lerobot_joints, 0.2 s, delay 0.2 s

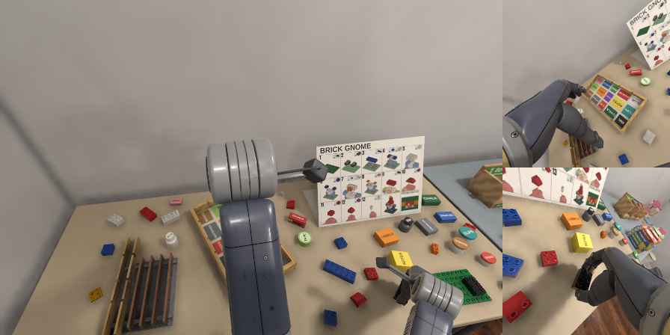R joints 41 -3 6 98 -3 -58 6, 340 -483 50, 0 0 -100, 61 -79 0, 43, tips 15 17 124, 23 75 125, 6 75 125, -10 42 57, -22 41 52. L joints -82 65 46 103 -66 -98 -1, 425 -48 381, 0 0 -100, -100 0 0, 96, tips 15 12 123, 21 -106 124, 4 -106 125, -13 -107 122, -28 -104 102. Torso joints 651. Base. Camera 116 -14 761, 75 -12 -65, -15 -99 0
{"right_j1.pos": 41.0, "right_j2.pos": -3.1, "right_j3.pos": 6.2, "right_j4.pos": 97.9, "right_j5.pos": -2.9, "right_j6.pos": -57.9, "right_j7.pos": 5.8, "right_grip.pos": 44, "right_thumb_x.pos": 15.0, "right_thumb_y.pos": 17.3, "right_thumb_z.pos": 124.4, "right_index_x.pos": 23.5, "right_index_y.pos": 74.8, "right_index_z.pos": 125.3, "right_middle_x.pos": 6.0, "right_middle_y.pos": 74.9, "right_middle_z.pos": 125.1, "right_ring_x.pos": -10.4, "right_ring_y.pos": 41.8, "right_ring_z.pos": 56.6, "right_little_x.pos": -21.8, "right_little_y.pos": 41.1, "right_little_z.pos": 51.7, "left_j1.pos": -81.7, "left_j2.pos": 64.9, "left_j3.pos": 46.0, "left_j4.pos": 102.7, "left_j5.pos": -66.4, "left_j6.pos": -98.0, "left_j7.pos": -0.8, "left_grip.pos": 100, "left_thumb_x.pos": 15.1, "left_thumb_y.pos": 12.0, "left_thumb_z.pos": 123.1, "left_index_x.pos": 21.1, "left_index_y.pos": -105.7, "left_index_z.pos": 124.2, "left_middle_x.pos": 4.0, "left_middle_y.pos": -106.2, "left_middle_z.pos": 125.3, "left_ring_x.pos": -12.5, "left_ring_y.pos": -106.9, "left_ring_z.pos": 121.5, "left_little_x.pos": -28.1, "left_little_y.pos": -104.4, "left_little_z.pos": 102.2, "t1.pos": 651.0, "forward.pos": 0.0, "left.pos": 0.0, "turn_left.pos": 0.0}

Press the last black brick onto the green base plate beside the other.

{"right_j1.pos": 48.7, "right_j2.pos": 8.3, "right_j3.pos": 13.6, "right_j4.pos": 89.7, "right_j5.pos": 16.2, "right_j6.pos": -65.2, "right_j7.pos": -30.6, "right_grip.pos": 29, "right_thumb_x.pos": 16.0, "right_thumb_y.pos": 35.2, "right_thumb_z.pos": 121.4, "right_index_x.pos": 22.7, "right_index_y.pos": 65.3, "right_index_z.pos": 123.6, "right_middle_x.pos": 5.7, "right_middle_y.pos": 65.5, "right_middle_z.pos": 122.5, "right_ring_x.pos": -10.3, "right_ring_y.pos": 42.7, "right_ring_z.pos": 55.7, "right_little_x.pos": -21.8, "right_little_y.pos": 42.0, "right_little_z.pos": 50.7, "left_j1.pos": -81.7, "left_j2.pos": 64.9, "left_j3.pos": 46.0, "left_j4.pos": 102.8, "left_j5.pos": -66.4, "left_j6.pos": -98.0, "left_j7.pos": -0.9, "left_grip.pos": 100, "left_thumb_x.pos": 15.1, "left_thumb_y.pos": 12.0, "left_thumb_z.pos": 123.1, "left_index_x.pos": 21.1, "left_index_y.pos": -105.7, "left_index_z.pos": 124.2, "left_middle_x.pos": 4.0, "left_middle_y.pos": -106.2, "left_middle_z.pos": 125.3, "left_ring_x.pos": -12.5, "left_ring_y.pos": -106.9, "left_ring_z.pos": 121.5, "left_little_x.pos": -28.1, "left_little_y.pos": -104.4, "left_little_z.pos": 102.2, "t1.pos": 651.0, "forward.pos": 0.0, "left.pos": 0.0, "turn_left.pos": 0.0}
